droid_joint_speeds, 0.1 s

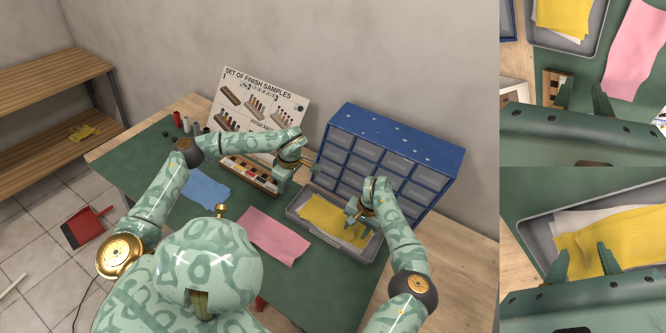R joints 106 16 -100 55 -114 105 6, 635 -143 56, 0 0 -100, 2 100 0, 48. L joints 112 22 -90 77 -123 116 105, 581 112 144, 8 0 -100, -100 2 -8, 32. Torso joints 273. Base. Camera -14 -140 884, 58 38 -72, 59 -80 5

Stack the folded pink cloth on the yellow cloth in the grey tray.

[0.10, 0.02, 0.05, 0.08, -0.04, 0.14, 0.65, 0.57, 0.00, 0.00, 0.00, 0.00, 0.00, 0.00, 0.00, 0.71, 0.000, 0.000, 0.000, 0.00]
